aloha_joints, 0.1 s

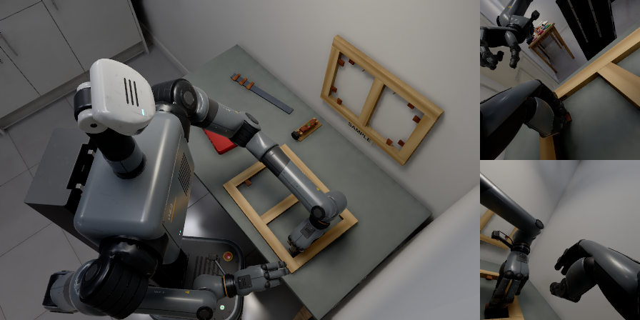R joints -51 6 -16 126 131 -20 -123, 371 -79 152, 74 35 -57, 61 1 79, 25, tips 17 26 123, 25 67 124, 6 68 124, -13 40 67. L joints 29 23 -46 82 74 -85 -93, 438 45 25, 1 -2 -100, 70 71 -1, 1, tips 17 -38 122, 24 -55 123, 6 -56 124, -14 -43 57. Torso joints 787. Base. Camera 333 -320 1226, -9 48 -87, 99 10 -5
[0.503, 0.408, -0.809, 1.438, 1.297, -1.491, -1.619, 0.01, 0.017, -0.038, 0.122, 0.024, -0.055, 0.123, 0.006, -0.056, 0.124, -0.014, -0.043, 0.057, -0.883, 0.098, -0.279, 2.205, 2.287, -0.346, -2.148, 0.26, 0.017, 0.026, 0.123, 0.025, 0.067, 0.124, 0.006, 0.068, 0.124, -0.013, 0.040, 0.067, 0.787, 0.000, 0.000, 0.000]

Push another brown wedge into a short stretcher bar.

[0.505, 0.404, -0.810, 1.431, 1.296, -1.488, -1.622, 0.01, 0.017, -0.042, 0.121, 0.024, -0.054, 0.124, 0.006, -0.055, 0.123, -0.013, -0.043, 0.057, -0.883, 0.098, -0.279, 2.205, 2.287, -0.346, -2.148, 0.26, 0.016, 0.025, 0.123, 0.025, 0.068, 0.124, 0.006, 0.068, 0.124, -0.013, 0.040, 0.067, 0.787, 0.000, 0.000, 0.000]
